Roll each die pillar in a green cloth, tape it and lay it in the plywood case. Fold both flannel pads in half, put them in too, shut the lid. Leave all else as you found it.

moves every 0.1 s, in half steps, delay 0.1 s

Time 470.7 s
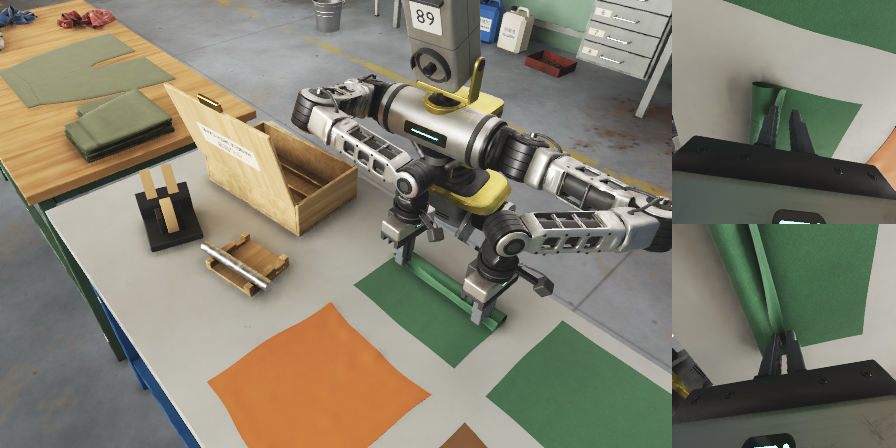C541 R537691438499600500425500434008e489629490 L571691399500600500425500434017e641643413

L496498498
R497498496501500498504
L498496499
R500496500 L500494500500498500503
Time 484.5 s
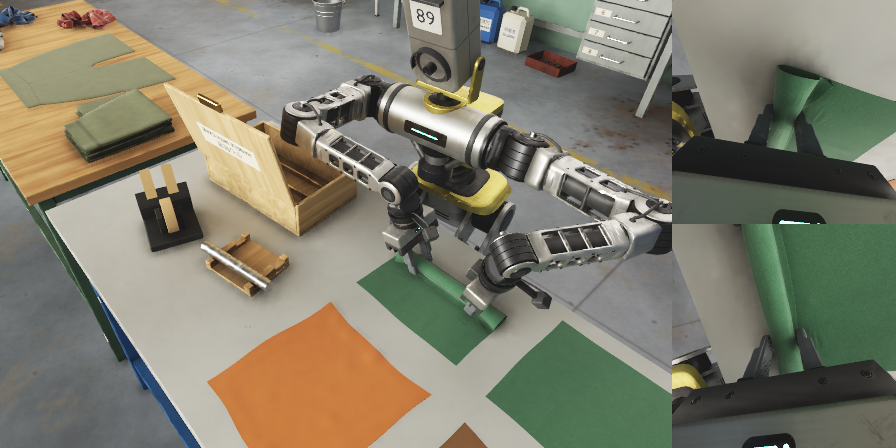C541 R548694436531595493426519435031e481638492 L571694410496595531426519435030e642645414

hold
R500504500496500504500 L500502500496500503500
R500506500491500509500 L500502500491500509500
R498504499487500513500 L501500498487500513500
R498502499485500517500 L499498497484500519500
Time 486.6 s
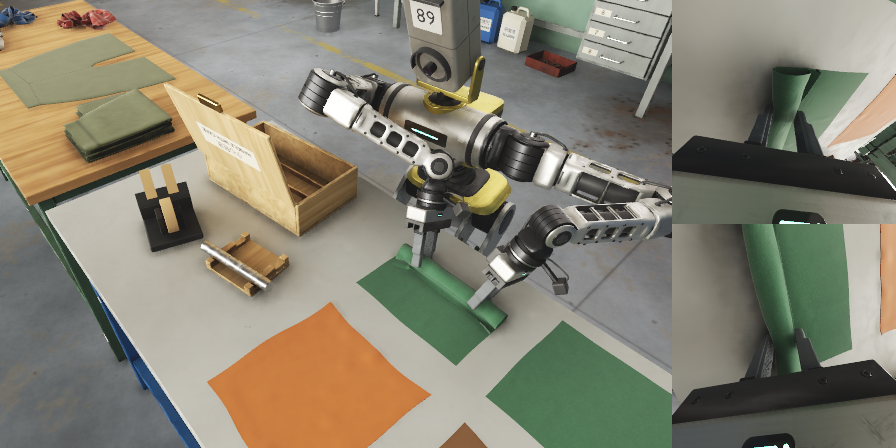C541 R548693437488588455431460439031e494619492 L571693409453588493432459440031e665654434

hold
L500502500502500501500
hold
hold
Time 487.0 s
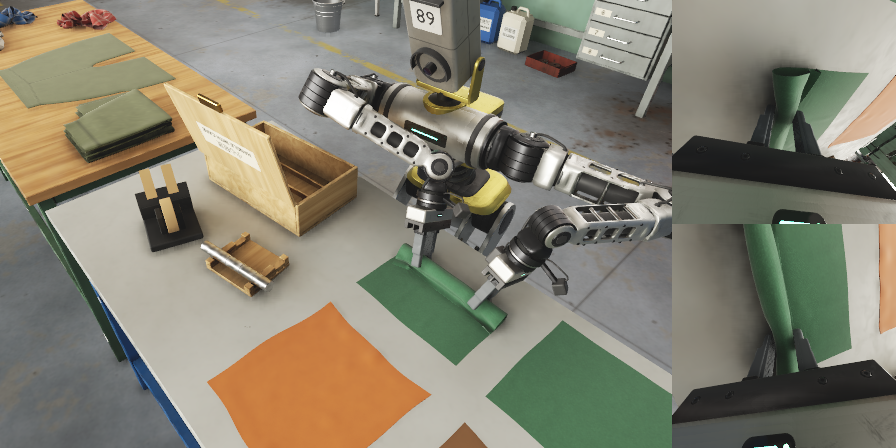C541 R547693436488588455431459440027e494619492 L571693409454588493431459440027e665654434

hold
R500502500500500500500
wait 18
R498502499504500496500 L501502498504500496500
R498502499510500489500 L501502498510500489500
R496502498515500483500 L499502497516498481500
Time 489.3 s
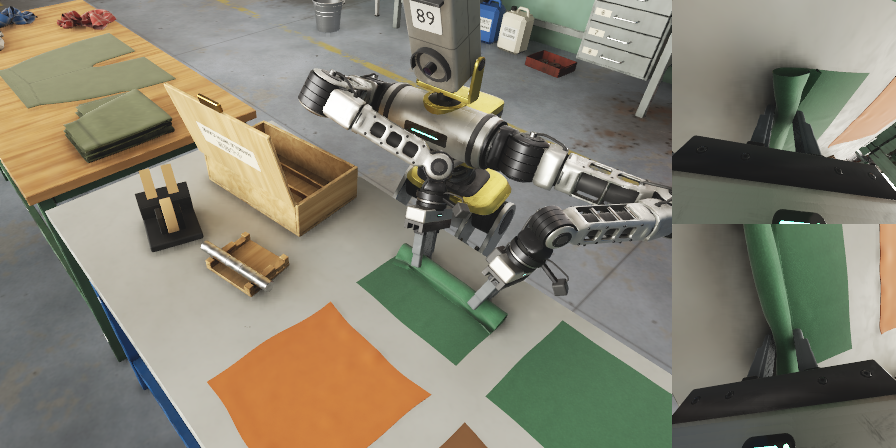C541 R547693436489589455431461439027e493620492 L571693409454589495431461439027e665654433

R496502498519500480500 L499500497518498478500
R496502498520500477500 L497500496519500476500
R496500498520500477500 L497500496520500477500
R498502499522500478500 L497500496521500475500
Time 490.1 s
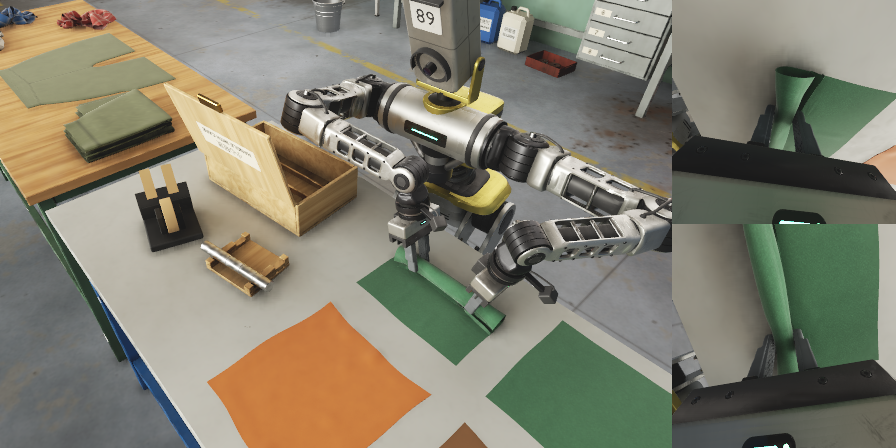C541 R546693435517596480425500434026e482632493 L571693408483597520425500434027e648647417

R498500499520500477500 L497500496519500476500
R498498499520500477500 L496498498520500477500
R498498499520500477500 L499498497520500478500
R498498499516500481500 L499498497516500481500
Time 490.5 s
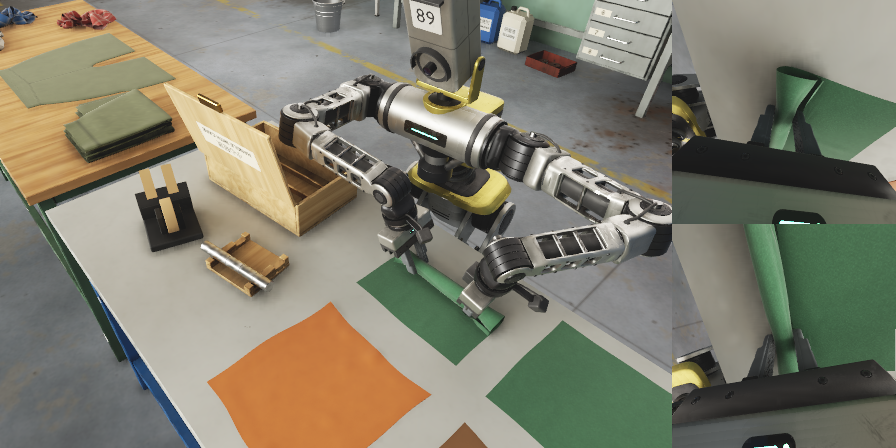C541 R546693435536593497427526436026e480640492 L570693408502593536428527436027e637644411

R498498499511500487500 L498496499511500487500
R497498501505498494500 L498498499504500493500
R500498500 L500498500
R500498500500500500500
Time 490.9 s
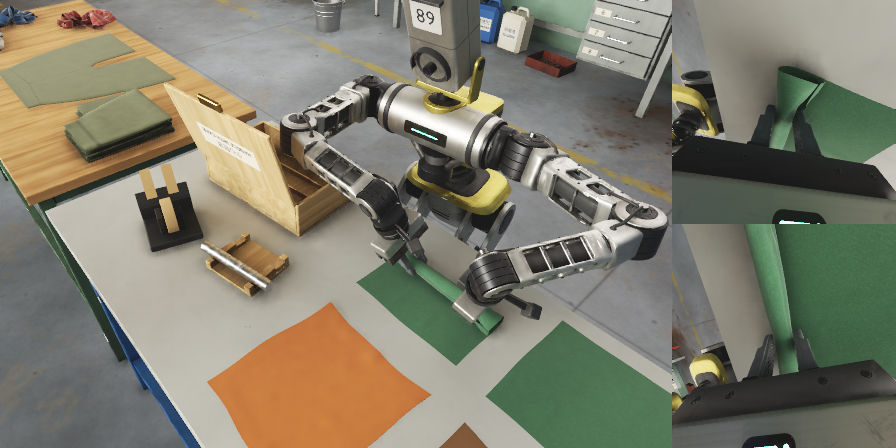C541 R545693435546589505431539439026e480645492 L570693407511589544431539439027e631643409

L500498500500500500500
R500498500500500500509 L500498500500500500509
hold
R500496500500500500510 L500496500500500500510
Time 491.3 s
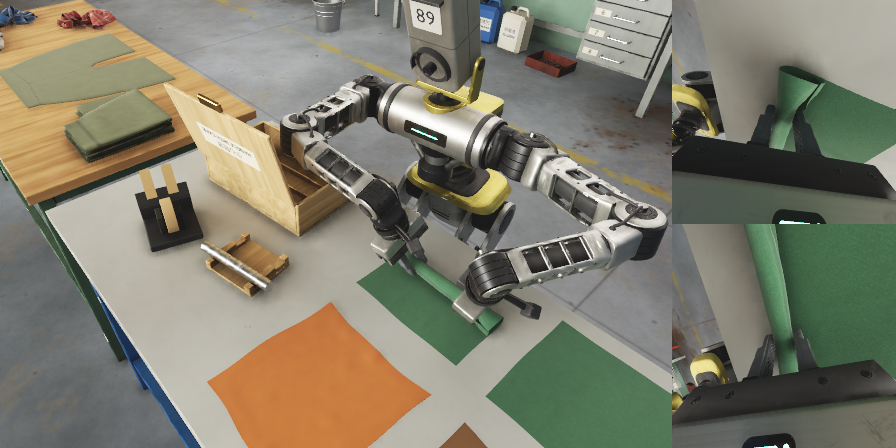C541 R545693435546589505431539439027e480645492 L570693407512589544431539439027e631643409

R500498500499500502505 L501498498499500502505
R498502499497500505500 L499502497497500505497
R498502499489500513500 L498502499490500511500
R498504499484500519505 L497504501484500519500
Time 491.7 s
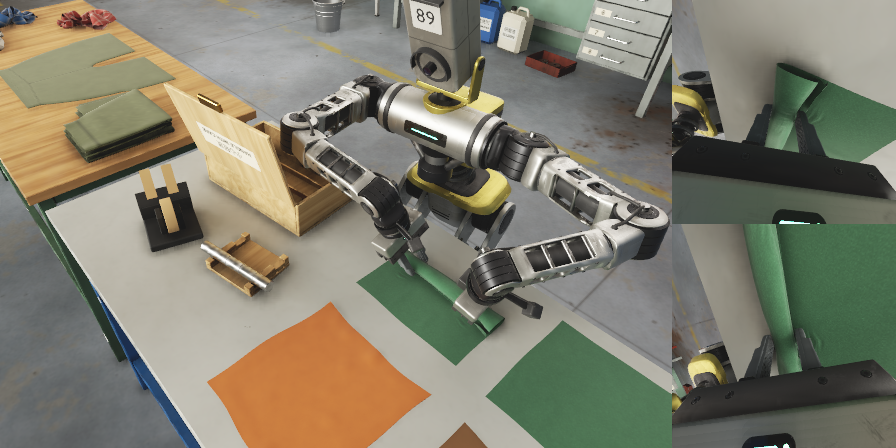C541 R545692435543590503430536438032e480644492 L569692407509590542430536439034e632643409

R499506497480500522500 L496506498480500522500
R499506497480500522500 L498506499480500522505
R499504497480500522500 L498504499482500522500
R501504498480500522504 L499504502482500522500
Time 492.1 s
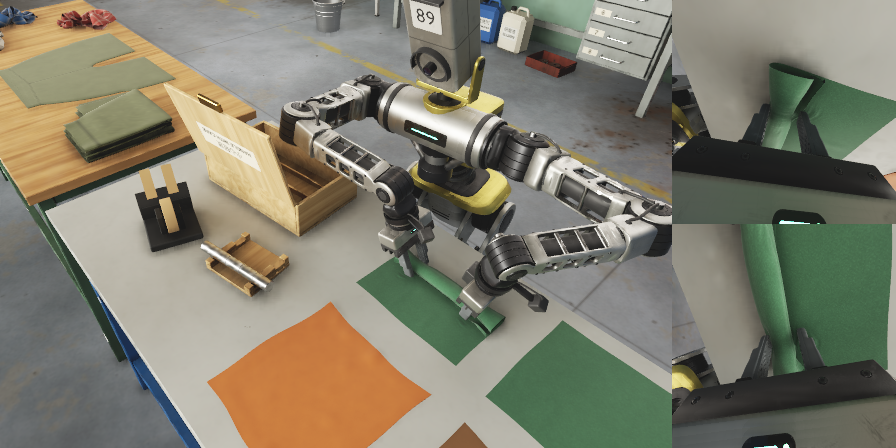C541 R545693434528595490426515435037e481638492 L569694407494595529426516435039e640645412

R500504500482500522500e515462501 L498502499480500522500
R498500499482500522500 L498500499480500523503
R498498499480500522500 L500498500480500523500
R498498499480500522500 L501498498482500522500
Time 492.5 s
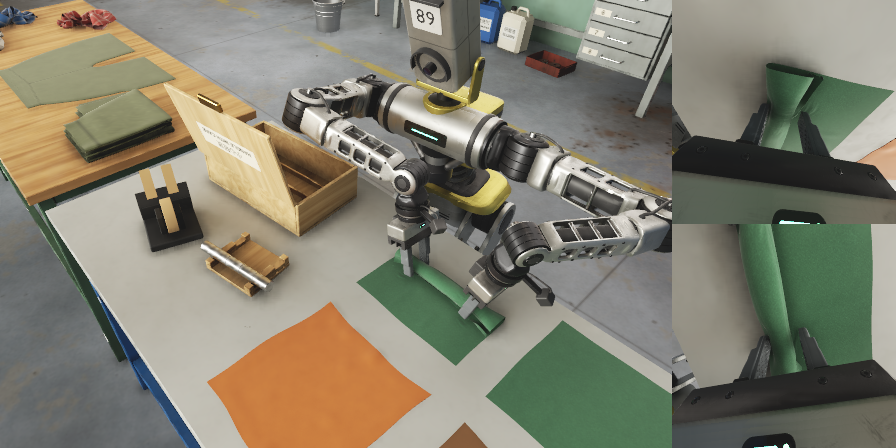C541 R545694434512596477425494434041e483630493 L569694407478596515425493434042e649647418

R500496500480500522500 L499496497482500522500
R500494500480500522503 L501496498480500522500
R497492501480500522500 L502494501480500522500
R497492501480500523500 L500492500480500522503
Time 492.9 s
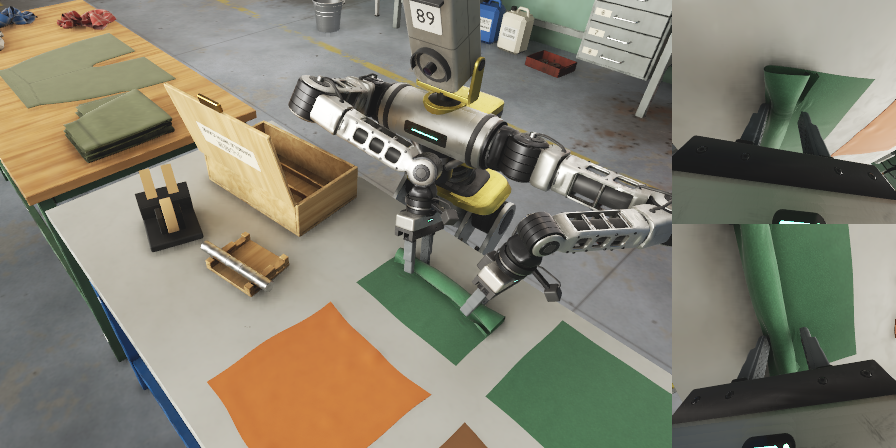C541 R545693434497593462428472437044e488623493 L569693407462593501428471437042e657650425

R499492502480500523500 L501492498480500522500
R501490503483500521500 L503490499483500521504e532520543
R499492502485500517500 L503492499487500518500e524522537
R499494502489500513503 L501494498489500513500
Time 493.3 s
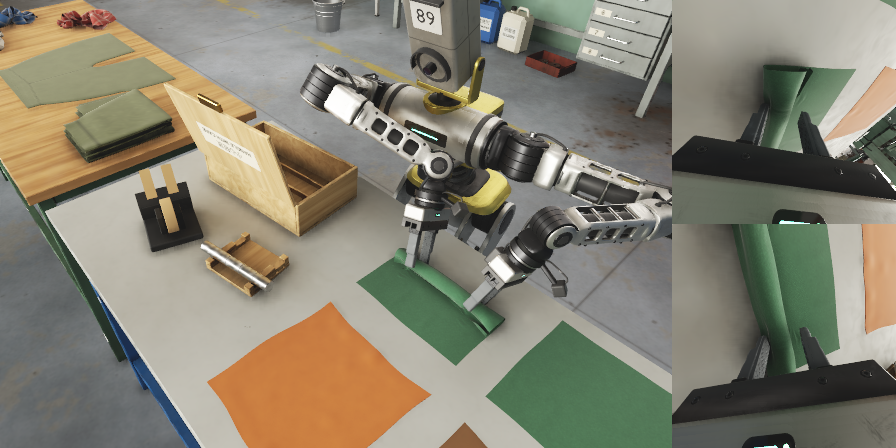C541 R545691434482585450434452442044e495617492 L569691407448585489434452442042e665654434

R498496499495500506500 L500496500
L500498500497500501500
R500500500 L500500500
hold
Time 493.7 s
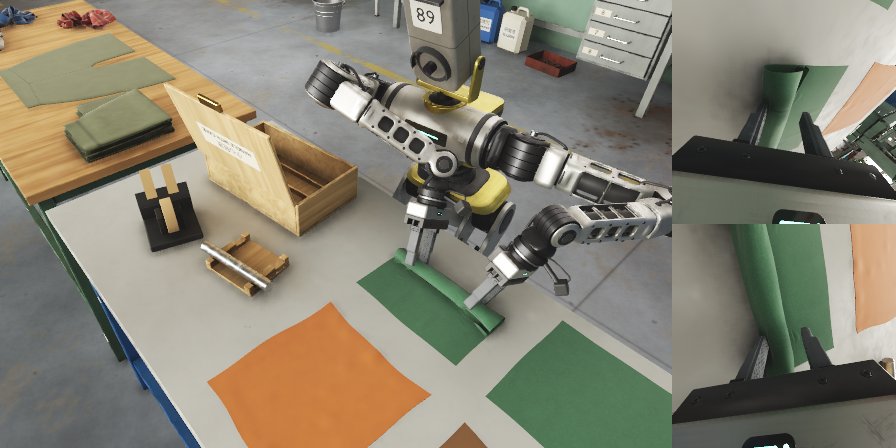C541 R544690434479582447436447444047e498615492 L569690406445582486436447444046e667656437

hold
hold
R498500499 L498500499
R496500498 L497500496
R496500496 L496500496
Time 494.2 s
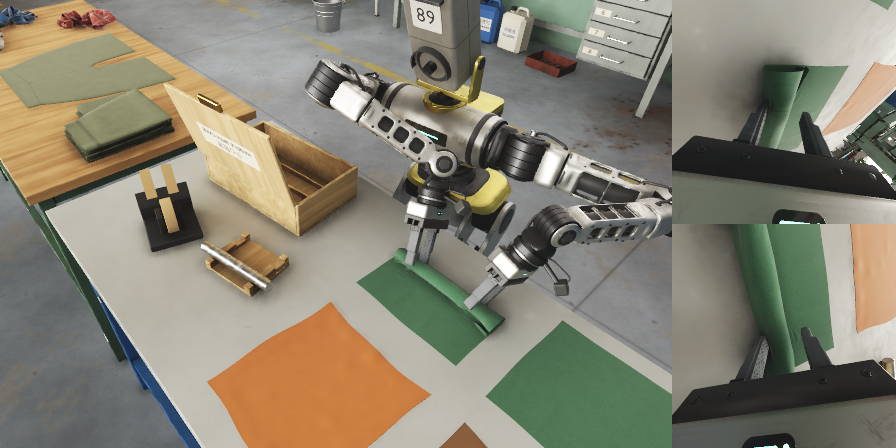C541 R544690434479582447436447444047e497615492 L569690406445582486436447444046e667656437

R494500495 L494500495
R492502494 L492500494
R492502494 L492502494
R492500494499500502500 L495502493
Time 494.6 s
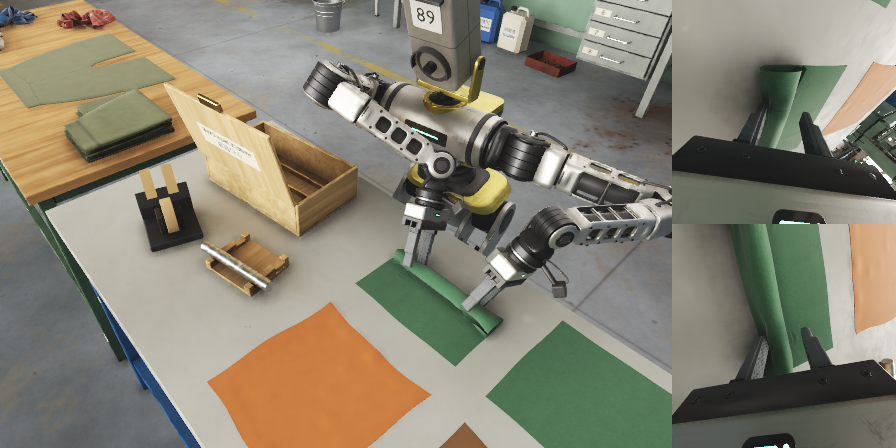C541 R543691433479582447436448444047e497615492 L568690405445582486436447444046e666655435

R492500494 L495500493
R493500492 L494500495
R495500493 L492500494
R494500495 L492500494501498503500
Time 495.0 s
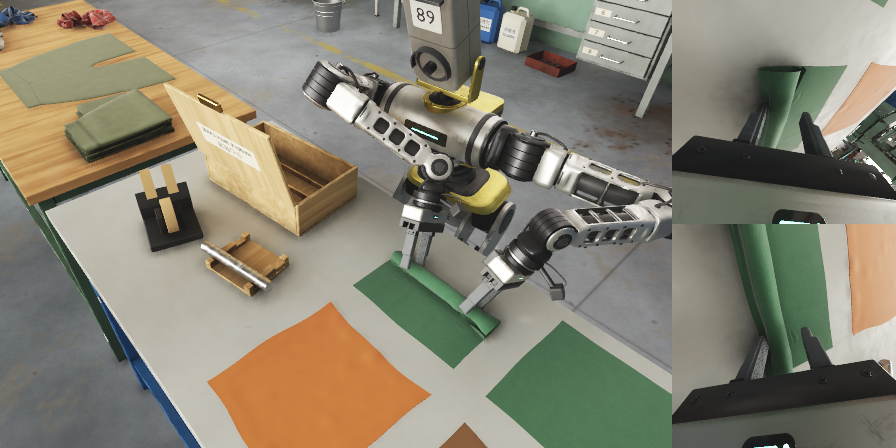C541 R542691432478582447437447444047e496615492 L566691404445582486436447444046e665654434

R494500495 L494500495
R494500495 L496500496500500500500
R496500496 L496500496
hold
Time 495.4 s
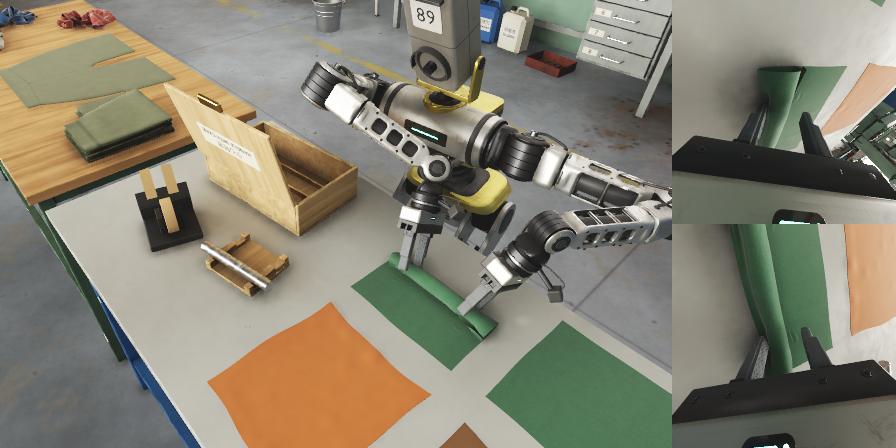C541 R540691431478582447437447444047e495616493 L565691403444582486437447444046e664654433

hold
hold
R502502501503500495496 L501504503502500496497
R502506501506500492491 L501506503506500492492
R502508501511500487500 L501506503511500487500
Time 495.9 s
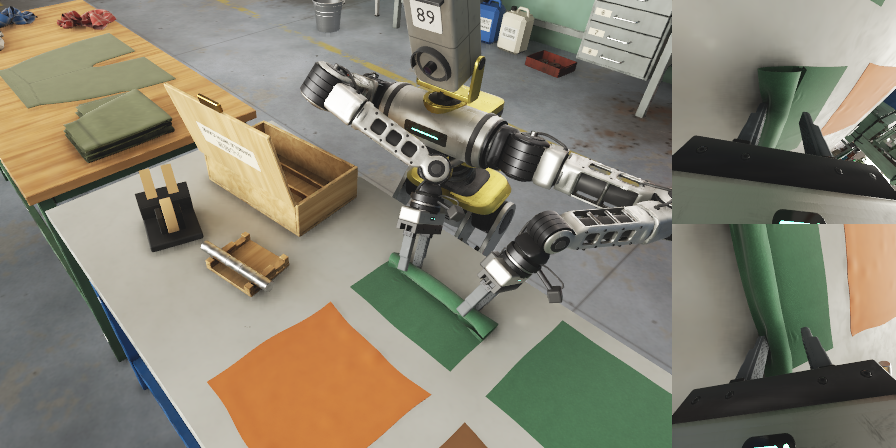C541 R540691431479582447436447444047e495616493 L565691403445582486436447443046e664653432

R506508501515500483495 L502508505515500483495
R504506500516500481500 L502508505516500481500
R504508502516500481497 L501506503515500483497
R502506501514500485500 L500504500512500486500
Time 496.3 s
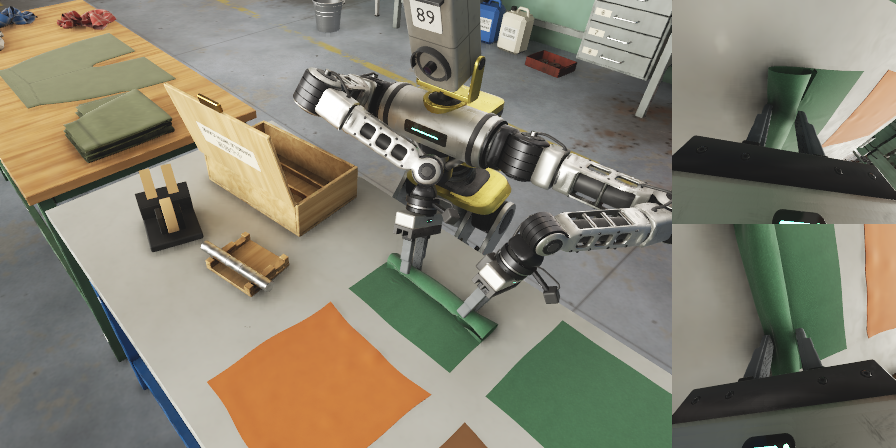C541 R541692431489589456431462439033e490620493 L565693404455589495431462439033e659651427

R500502500510500489500 L498502499510500489500
L500502500505500494500
R500500500501500498500
L500500500
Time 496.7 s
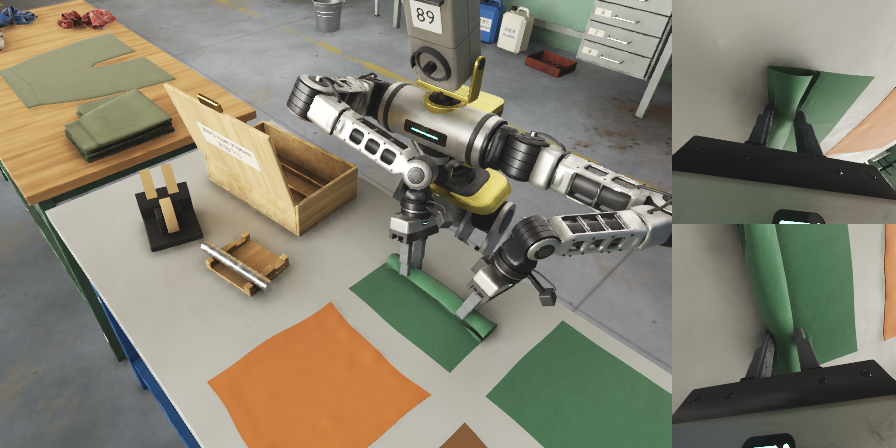C541 R541693431497593463428472437030e487623493 L565693404463593502428472436030e655649423

hold
R500500500500500500490 L500500500500500500490
R500500500500500500490 L500500500500500500490
hold
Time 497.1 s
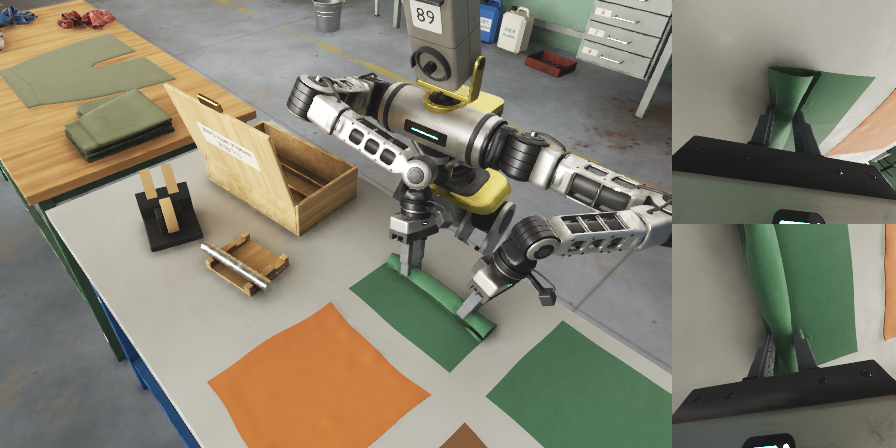C541 R541693431497593463428472437026e487623493 L565693404463593502428472437026e655649423

hold
hold
R500500500500500500505 L500500500500500500505
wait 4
R502500501504500497500 L502498501504500497500
R503498504508500493500 L503496504506500492500
R503498508512500488500 L501496507510500489500
R503496513513500487500 L501496512513500487500
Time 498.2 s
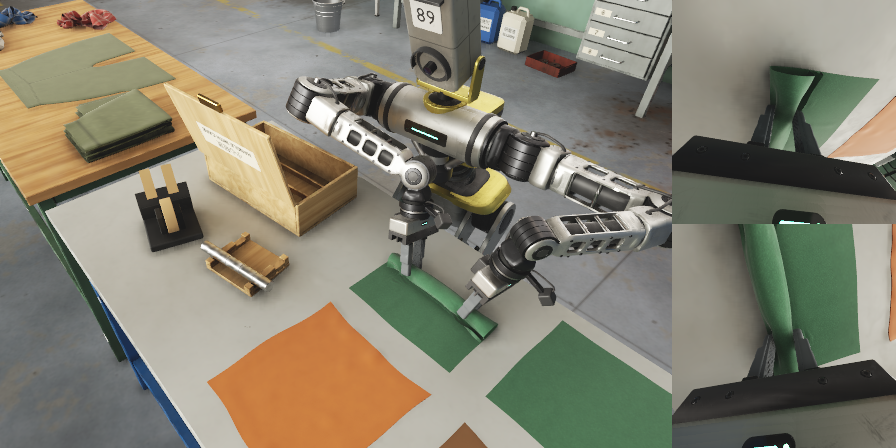C541 R542693432501594467427478436026e486624493 L566693404467594505427477436026e654648422

R502496519514500485500 L501496516514500485500
R500498527515500483500 L499496524515500483500
R498500535514500485500 L497496532514500485500
R497498538512500484500 L497498537512500484500
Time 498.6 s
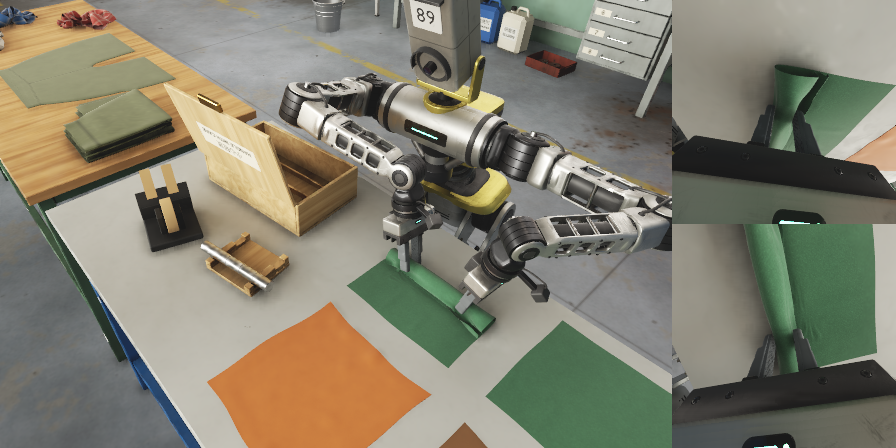C541 R542693436512597477425494434026e482628494 L566693409478596516425494434026e648646418

R495496542514500485500 L496496540512500484500
R492496543514498485500 L495496542515498483500
R493496541514498485500 L496496540514498485500
R495496538515500483500 L493498537514500485500
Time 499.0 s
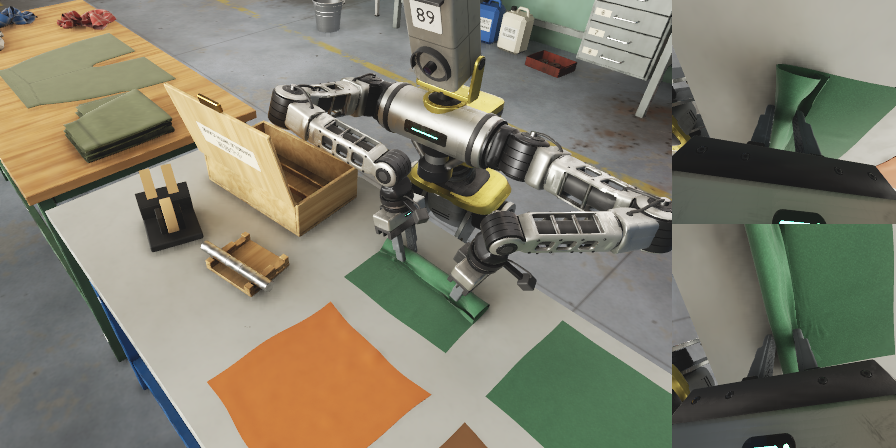C541 R541693445524596487425509434026e475631499 L565693418490596526425510434026e642644414

R493498532515500483500 L494498530514500485500
R493498523514500485500 L493498523514500485500
R496500516512500488500 L495500515512500486500
R498500508509500491500 L498502508509500491500
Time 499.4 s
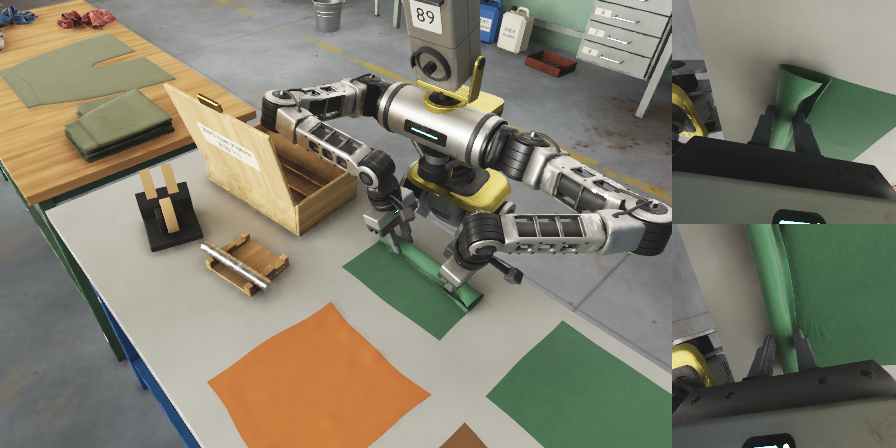C541 R539693451535594497427525436026e469636503 L563693424501594535427525436026e636643411

R500500504 L500500504504500496500
R499498502501500498500
hold
hold
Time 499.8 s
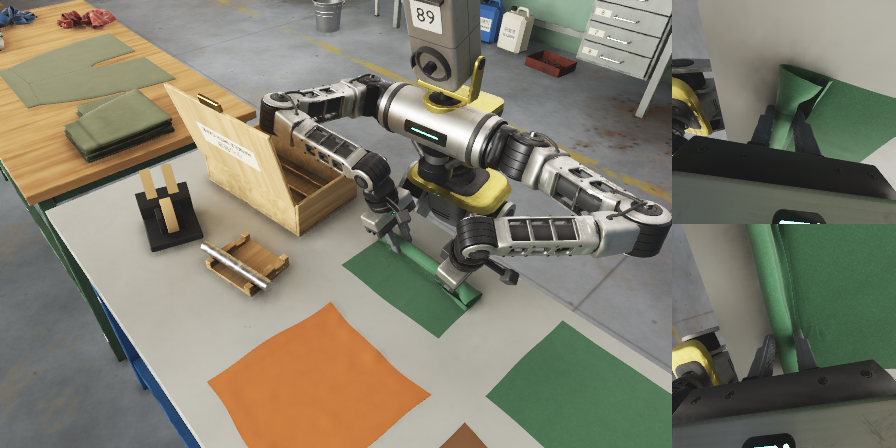C541 R539693452538593499428529437026e468638503 L563693424504592538428529437026e633642409

R500502500500500500510 L500500500500500500510
R500502500500500500507 L500500500500500500507
hold
R500500500
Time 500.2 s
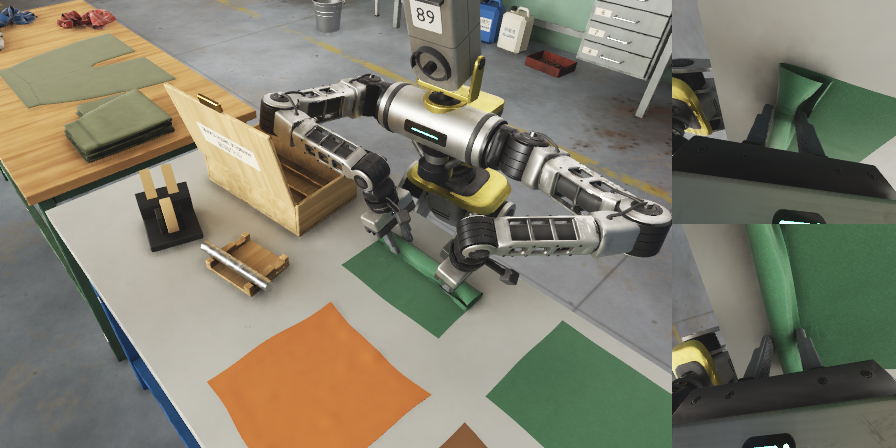C541 R539693452538593499428529437033e468638503 L563693424504592538428529437033e633642409

hold
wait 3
R497492501496500503500e499484506 L502492496496500503500
R494484504495500506500 L503484495495500506500
R493476505491500509500 L504476493490500511500
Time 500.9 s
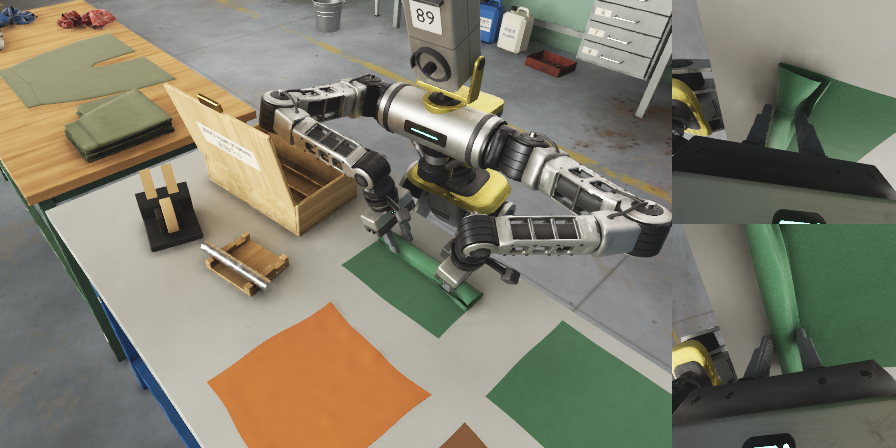C541 R539692452536593498428527436033e468637504 L563692424503593537428527436033e633642410

R494474504489500513500 L504474493489500513500
R496478504487500513500 L502478496488500514500
R501484503487500513489 L503486499488500514489
R513492509487500513500 L509494513487500513500
